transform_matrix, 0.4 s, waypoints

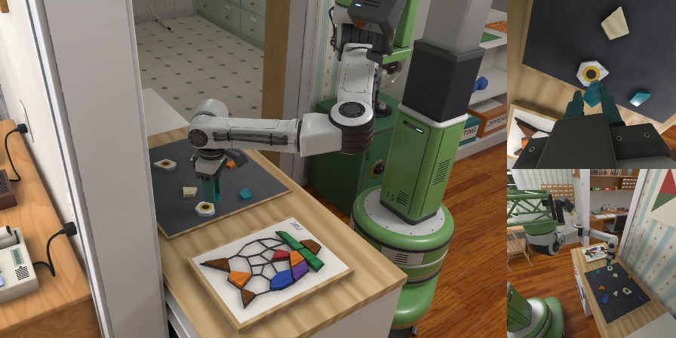R 792 19 72, 0 0 -100, -78 -63 0, 31. Base. Camera 1259 920 818, -46 -70 -55, -84 54 3
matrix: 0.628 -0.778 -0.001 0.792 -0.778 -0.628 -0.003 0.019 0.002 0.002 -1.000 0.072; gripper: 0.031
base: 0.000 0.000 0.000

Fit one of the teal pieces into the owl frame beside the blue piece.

matrix: 0.189 -0.982 0.005 0.794 -0.982 -0.189 -0.003 0.172 0.003 -0.004 -1.000 0.072; gripper: 0.025
